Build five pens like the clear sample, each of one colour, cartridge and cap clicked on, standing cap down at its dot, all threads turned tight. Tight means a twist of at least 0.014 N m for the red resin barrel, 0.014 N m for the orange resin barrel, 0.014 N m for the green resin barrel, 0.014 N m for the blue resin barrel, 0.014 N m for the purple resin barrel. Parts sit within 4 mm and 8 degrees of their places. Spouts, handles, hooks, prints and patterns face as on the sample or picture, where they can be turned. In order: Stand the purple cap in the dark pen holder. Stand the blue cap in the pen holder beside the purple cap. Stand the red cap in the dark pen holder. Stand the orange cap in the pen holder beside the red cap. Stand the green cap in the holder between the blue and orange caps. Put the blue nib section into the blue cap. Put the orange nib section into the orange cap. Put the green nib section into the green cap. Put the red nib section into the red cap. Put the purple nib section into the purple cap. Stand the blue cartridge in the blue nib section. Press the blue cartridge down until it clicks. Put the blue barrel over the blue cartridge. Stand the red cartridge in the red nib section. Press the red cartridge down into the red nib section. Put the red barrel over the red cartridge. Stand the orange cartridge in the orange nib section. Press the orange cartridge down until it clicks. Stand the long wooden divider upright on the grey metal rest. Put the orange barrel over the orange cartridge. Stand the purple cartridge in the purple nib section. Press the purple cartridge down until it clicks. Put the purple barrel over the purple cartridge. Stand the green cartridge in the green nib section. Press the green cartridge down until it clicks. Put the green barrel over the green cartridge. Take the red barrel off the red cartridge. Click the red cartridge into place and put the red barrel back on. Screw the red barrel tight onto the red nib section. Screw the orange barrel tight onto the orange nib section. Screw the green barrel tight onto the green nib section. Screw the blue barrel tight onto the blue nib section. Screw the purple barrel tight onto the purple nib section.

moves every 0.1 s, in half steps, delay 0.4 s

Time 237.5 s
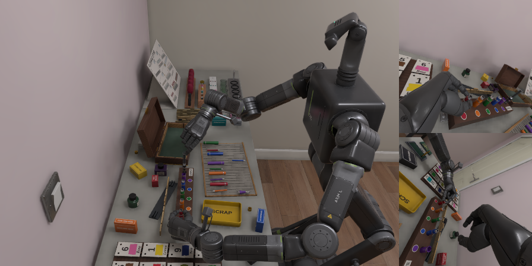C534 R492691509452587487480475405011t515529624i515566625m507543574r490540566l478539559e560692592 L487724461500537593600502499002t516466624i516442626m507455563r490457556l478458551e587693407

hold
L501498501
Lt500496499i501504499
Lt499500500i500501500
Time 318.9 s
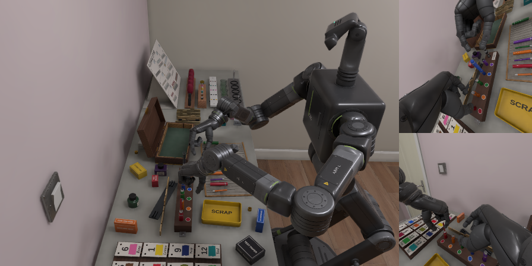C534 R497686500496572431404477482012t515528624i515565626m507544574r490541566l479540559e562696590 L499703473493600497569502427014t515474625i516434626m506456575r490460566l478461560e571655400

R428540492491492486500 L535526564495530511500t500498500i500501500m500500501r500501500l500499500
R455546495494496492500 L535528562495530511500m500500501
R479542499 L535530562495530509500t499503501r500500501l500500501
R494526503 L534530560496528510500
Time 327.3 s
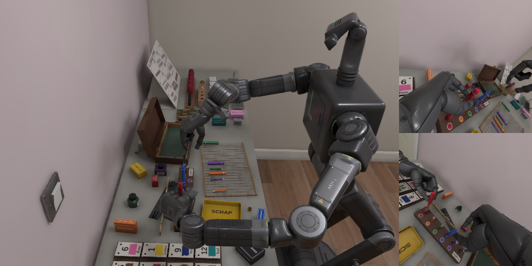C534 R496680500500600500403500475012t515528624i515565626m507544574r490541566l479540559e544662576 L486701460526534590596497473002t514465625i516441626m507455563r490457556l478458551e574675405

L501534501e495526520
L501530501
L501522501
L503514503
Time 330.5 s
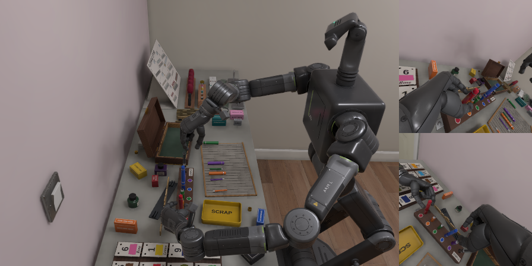C534 R496680500500600500403500475012t515528624i515565626m507544574r490541566l479540559e544662576 L486714461526534590596497473012t515472625i515434626m507457570r490459562l478460556e573682410

L500484494m500500502r500500502
L498478493m500500502r500501501
L498468487m500500502r500501501l501501501
L498456484
L497462486
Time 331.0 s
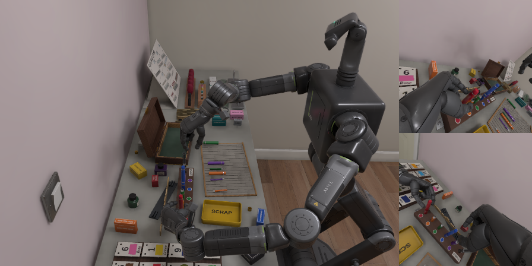C534 R496680500500600500403500475012t515528624i515565626m507544574r490541566l479540559e544662576 L486712460526534590596497473012t515472625i515434626m507457572r490459565l478460559e573681409

L500478494
hold
hold
hold
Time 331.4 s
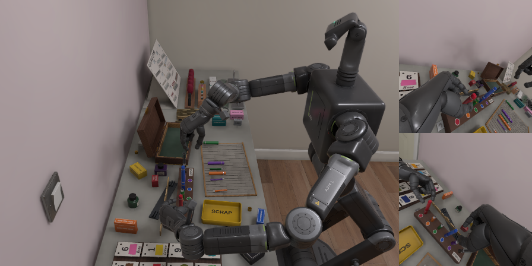C534 R496680500500600500403500475012t515528624i515565626m507544574r490541566l479540559e544662576 L485706457526535590596497473012t515472625i515434626m507457574r490460566l479461560e573679407

Ri500501500
Rt500494501i499508501
Rt500481503i499522502
Rt500468501i500533500
Rt500466498i501532497
Rt500477496
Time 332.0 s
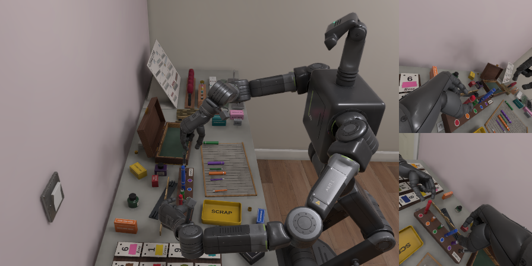C534 R496680500500600500403500475013t515527624i515567626m507544574r490541566l479540559e544662576 L485705457526534590596497473012t515472625i515434626m507457574r490460566l479461560e573678407

Rt500488497
hold
hold
hold
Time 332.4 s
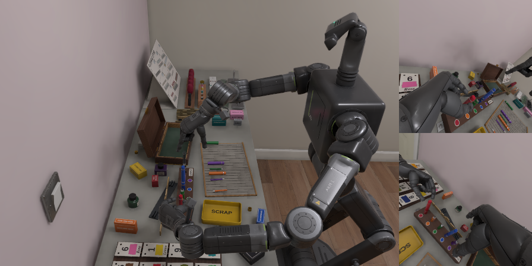C534 R496680500500600500403500475066t515492624i515603625m507544574r490541566l479540559e544662576 L485705457526534590596497473012t515472625i515434626m507457574r490460566l479461560e573678407

R506496503500496500500t500504501i500496501
R509496503500490500500t500509501i500491501
R514502505500482500500t500511501i500488501
R519514507499476501500t500512500i500491500e503510525
R523526508499468501500t500511495i500490492
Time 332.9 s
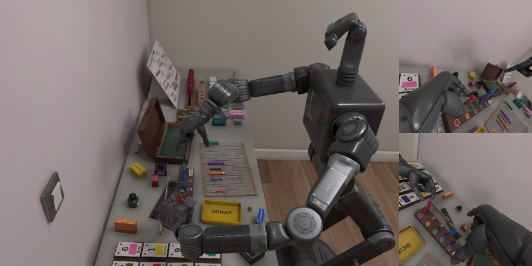C534 R496680500500600500403500474071t515488623i515604624m507544574r490541566l479540559e544662576 L485705457526534590596497473012t515472625i515434626m507457574r490460566l479461560e573678407

R526536508499462501500t500512488i500489486
R527542509499460501500t501512483i501489483
R527544509499460501500t501510486i501490488
R528546508497458500500t501511492i501490495
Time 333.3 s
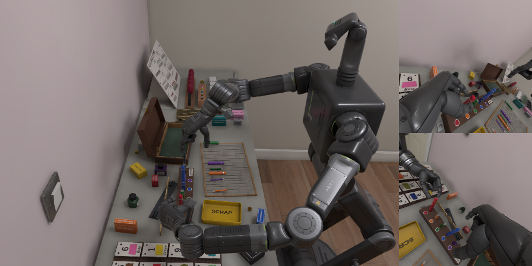C534 R499683501499600499409499459049t515503624i515589625m507544574r490541566l479540559e545664581 L485705457526534590596497473012t515472625i515434626m507457574r490460566l479461560e573678407

R528548508497458500500t501511497i501490499
R527550509499458501500t501512499i501488500
R527552509499460501500t501509500i501489500
R529554511499458501500i501495500
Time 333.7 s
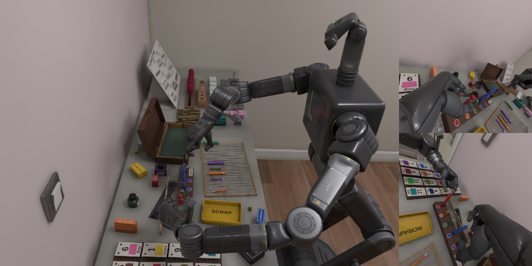C534 R504692502499600498424498435027t516517607i516574608m507544574r490541566l479540559e548671589 L485705457526534590596497473012t515472625i515434626m507457574r490460566l479461560e572678407

R530554509497458500500t500503500i500496500
R528554508497460500500t500502500i500499500
R526554508499460501500t500497499i501495498m500500499
R526554508499460501500t500499500i500499500m499500500
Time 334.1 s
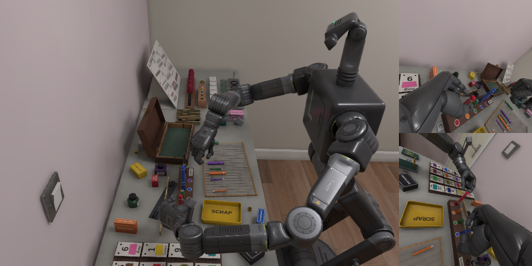C534 R509703503499600497445497417009t518529606i518562608m507544574r490541566l479540559e552677594 L485705457526534590596497473012t515472625i515434626m507457574r490460566l479461560e572678407

R526554508499462501500t500501500
R526556508499464501500t500505499i500498499m500500499r500500499l500500499
R523556508499464501500t500501500i500501500m500500501r500499500l500499500
R521552509500468500500t500501500i500499500
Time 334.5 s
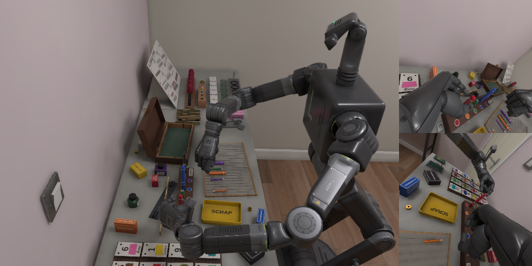C534 R514714505499600496470496405008t518529606i518559607m506544573r490541566l479540559e555682597 L485705457526534590596497473012t515472625i515434626m507457574r490460566l479461560e572678407

R519548507500472500500t500501501i500502501r500500501
R514540505499480501500
R511532503499488501500
R506518503500494500500
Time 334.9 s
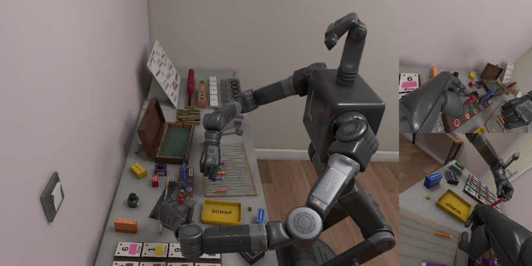C534 R518725506500600495494495400005t518532606i518560607m506544574r490540566l479539559e558687598 L485705457526534590596497473012t515472625i515434626m507457574r490460566l479461560e572678407

hold
hold
hold
R513510504499500501500
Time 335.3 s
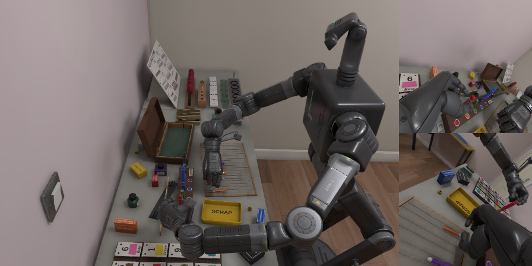C534 R520732506500600495504495400004t517533607i518561608m506544575r490540566l479539559e559689597 L485705457526534590596497473012t515472625i515434626m507457574r490460566l479461560e572678407

R521524504
R520534505
R510532504
R503526503
R503516500
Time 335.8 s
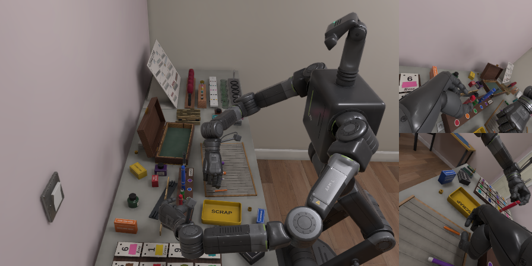C534 R521733507500600495504495400004t517533607i518561608m506544575r490540566l479539559e560691598 L485705457526534590596497473012t515472625i515434626m507457574r490460566l479461560e572678407

R504508501
R503502503
hold
hold
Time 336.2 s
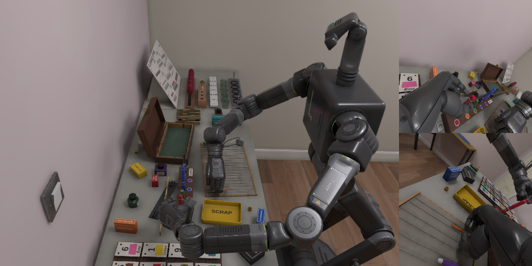C534 R523739507500600495504495400004t517533607i518561608m506544575r490540566l479539559e562693598 L485705457526534590596497473012t515472625i515434626m507457574r490460566l479461560e572678407

hold
R501498501
R501500501
R501502501
R501504501
R501504501
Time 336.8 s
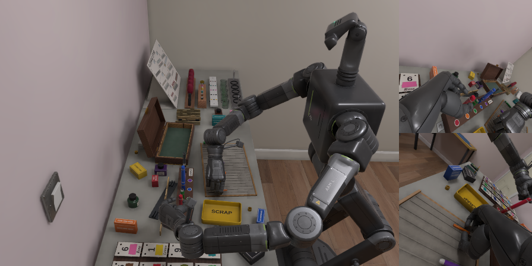C534 R523740507500600495504495400004t517533607i518561608m506544575r490540566l479539559e562693598 L485705457526534590596497473012t515472625i515434626m507457574r490460566l479461560e572678407

hold
R503502500
R503502500
R501504501e496496502
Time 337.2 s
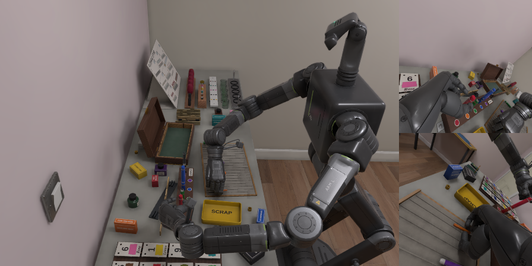C534 R523741507500600495504495400004t517533607i518561608m506544575r490540566l479539559e563694597 L485705457526534590596497473012t515472625i515434626m507457574r490460566l479461560e572678407

R501498501e500500500
hold
hold
hold
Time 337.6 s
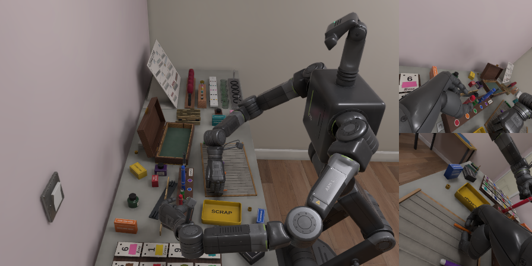C534 R523742507500600495505495400004t517534606i518561608m506544575r490540566l479539559e562694597 L485705457526534590596497473012t515472625i515434626m507457574r490460566l479461560e572678407

hold
hold
R503500503t500504500i500495500
R503502503
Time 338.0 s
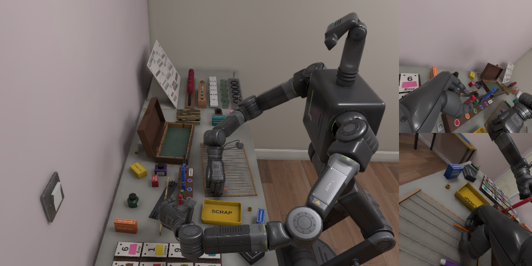C534 R523742507500600495504495400004t518534606i518561608m506544575r490540566l479539559e563694597 L485705457526534590596497473012t515472625i515434626m507457574r490460566l479461560e572678407

Rt500504500i500499500
hold
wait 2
Rt500501501
hold
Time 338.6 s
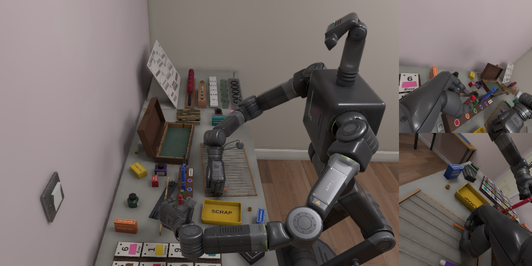C534 R523742506500600494504494400000t518538606i518559608m506544574r490540566l479539559e563694597 L485705457526534590596497473012t515472625i515434626m507457574r490460566l479461560e572678407

Rt500503500
hold
Rt500503500
Rt500498500
Rt500501499i500497499m500500498r500500498l500501499
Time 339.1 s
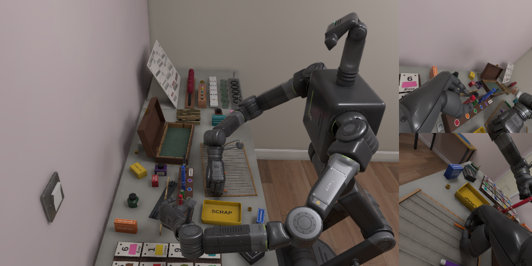C534 R523742507500600494504494400000t518539606i518560608m506544575r490540566l479539559e563694597 L485705457526534590596497473012t515472625i515434626m507457574r490460566l479461560e572678407

R502498504i500496498m500500497r500500497l501500497
R502492504
R502490510m500500497r500500497l501500497
R502492516m500500497r500500497
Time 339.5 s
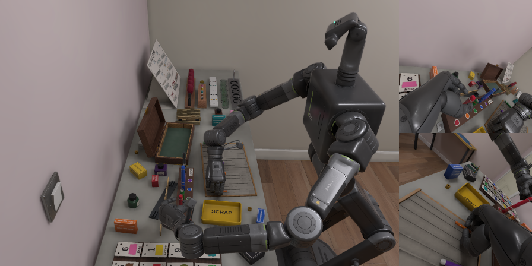C534 R523742507500600494504494400000t518541606i518560608m506544575r490540566l479539559e563694597 L485705457526534590596497473012t515472625i515434626m507457574r490460566l479461560e572678407

R502500518m500500497l500501498
R500508511t500502498m500500497r500501498
R502510504m500500497r500501498l500501499
R501510501
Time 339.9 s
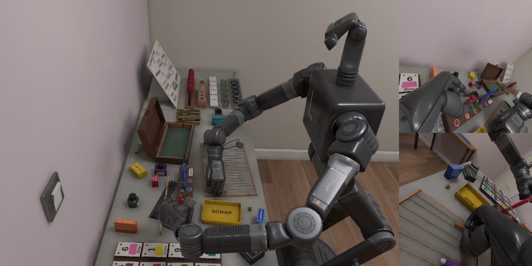C534 R523741508500600495504495400000t518540606i518558607m506544571r490540562l479539556e563694599 L485705457526534590596497473012t515472625i515434626m507457574r490460566l479461560e572678407

R501502501
R501494501
R501486501
R501482501
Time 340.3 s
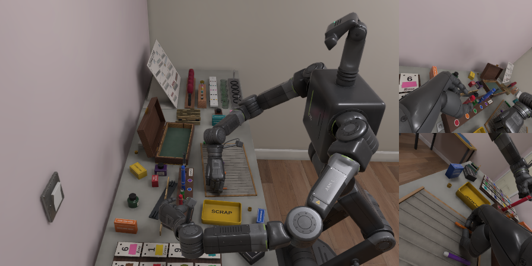C534 R523742509500600495504495400000t517541605i519558607m506544567r490541560l479540554e564694599 L485705457526534590596497473012t515472625i515434626m507457574r490460566l479461560e572678407

R501482501
hold
hold
hold
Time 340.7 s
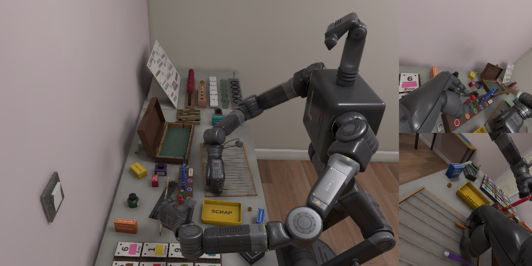C534 R523741509500600495504495400000t517541605i518558607m506544566r490541560l479540554e563694599 L485705457526534590596497473012t515472625i515434626m507457574r490460566l479461560e572678407

R502480504497502497500t501503499l500500499 L504478504499500501500t501496500i500503500
R502460504496506490500t501506498i501495498r499501499 L507456510496502504500t501493498i500506498
R499446507491514480500t501508497i501493497m500500498r499501498l500501498 L522426526490504513500t500497500i500503500
R497450511488522469500 L538412544482506522500
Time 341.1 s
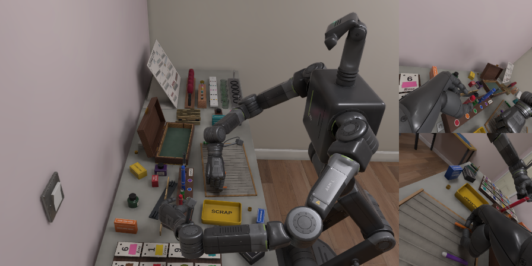C534 R523740509500600495504495400000t517541605i518558607m506544566r490541560l479540554e563693600 L485705457526534590596497473012t515472625i515434626m507457574r490460566l479461560e572678407

R498458517484530459500t501507496i501492496m500501497r500501498l500501498 L557414568472508535500
R498466517479534452500t501508496r500501498 L568430585466512545500t500501500e537454455
R498474517479536450500 L580450599461514549500
R496480518479536450500 L581466603460514550500
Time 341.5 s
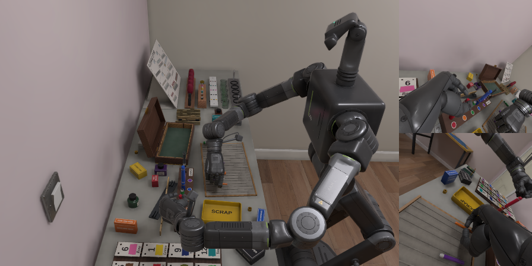C534 R523732510509599490497491400000t518542605i518557607m506544566r490542558l478541553e562692601 L488696460526540588596501471005t515468624i515438625m507457574r490460566l479461560e577674402

R498486520479536450500 L581482603460514550500
R499492518478536451500 L577496596463514547500
R500494517478536451500 L570506586468514542500
R500496517479534450500e533520518 L560514577471512536500
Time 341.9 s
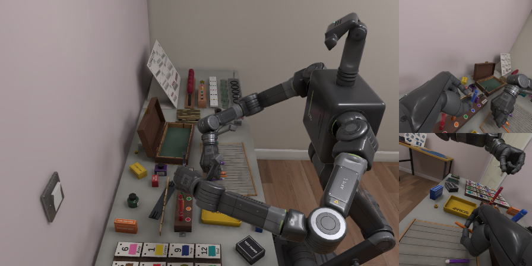C534 R523726512535590473470483406000t518542606i518557607m506545563r490543556l478542551e566694604 L500685475516566573590520462007t515469625i515438626m507457574r490460566l479461560e583665394

R502498518481534451500e534518519 L552522570474510533500
R500502517482532455500e536520518 L549530567474508533500
R503502514484526465500e533520515 L548544568474508533500
R503500508488518475500 L545558568475508532500
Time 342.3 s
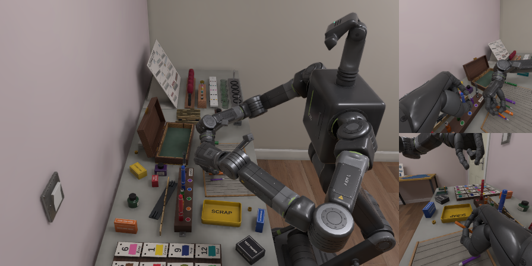C534 R523723515553569450443485419000t518542606i518557607m506545563r490543556l478542551e572699607 L514685493499584555577535447007t515469625i515438626m507457574r490460566l479461560e582662394

R502498504494510486500 L535572562479508527500
L527582550484506523500
R501500501 L513574532489504514500
L505552515
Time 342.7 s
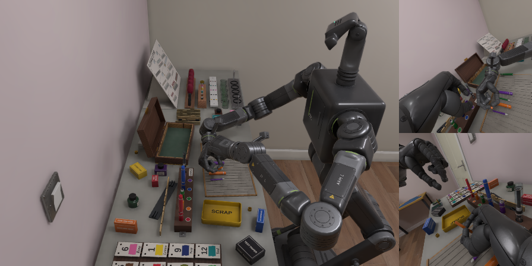C534 R524723517557546432425495434000t518542606i518557607m506545563r490543556l478542551e578702610 L523693506482590539565541436007t515469625i515438626m507457574r490460566l479461560e576670400

L500526506
hold
hold
hold
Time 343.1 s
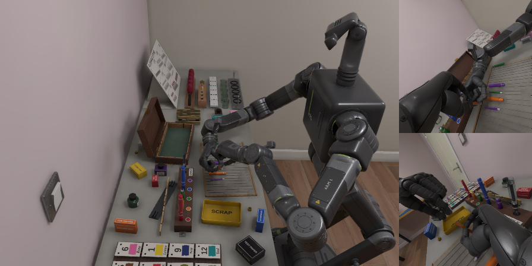C534 R524723517557542430423498436000t518542606i518557607m506545563r490543556l478542551e578703610 L526708514472591531557542430007t515469625i515438626m507457574r490460566l479461560e576681406

hold
hold
R501498499 L500498497
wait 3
L496512502506498508500
